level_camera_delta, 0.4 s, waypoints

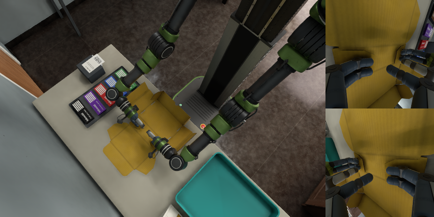R -101 1113 278, 43 78 -46, -53 63 56, 26, tips 0 -22 130, 12 21 131, -12 21 131. L -44 1113 217, -43 78 46, -53 -63 56, 25, tips 0 22 129, 12 -21 131, -12 -21 131. Base. Camera 1943, 2 94 33, 100 -2 0

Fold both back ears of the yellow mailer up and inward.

R494485509518499507500t500500500i500501500m500501500 L508485493491501482501t500500500i500500500m500499500 B500500500
